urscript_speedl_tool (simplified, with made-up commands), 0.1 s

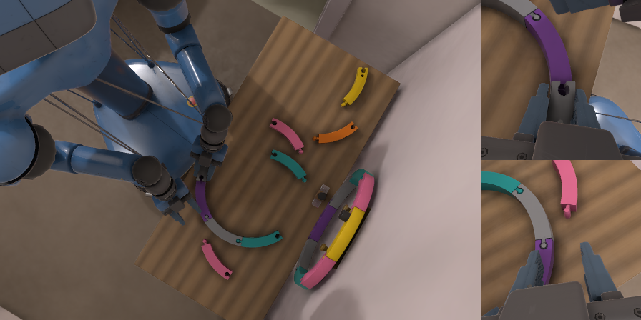R -152 1379 -85, 40 74 -54, -81 0 -59, 47. L -114 1419 34, -23 74 -64, -94 0 33, 30. Base. Camera 1462, 0 100 5, 100 0 0

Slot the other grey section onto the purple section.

right: speedl(in_tool([0.000, 0.000, 0.000, 0.00, 0.00, 0.00]), a=5)
right: rq_move(127)
left: speedl(in_tool([-0.034, 0.002, 0.039, 0.00, 0.00, 0.00]), a=5)
left: rq_move(254)
set_base([0.000, 0.000, 0.00])
